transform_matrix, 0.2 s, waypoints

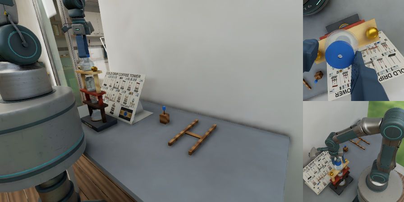R 359 68 400, 6 5 -100, 76 65 8, 62. Base. Camera -196 -686 423, 79 51 -34, 52 -85 -7
matrix: -0.653 0.755 0.059 0.359 0.757 0.651 0.053 0.068 0.002 0.079 -0.997 0.400; gripper: 0.062
base: 0.000 0.000 0.000

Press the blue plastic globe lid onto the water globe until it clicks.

matrix: -0.653 0.755 0.058 0.359 0.758 0.651 0.053 0.068 0.002 0.078 -0.997 0.400
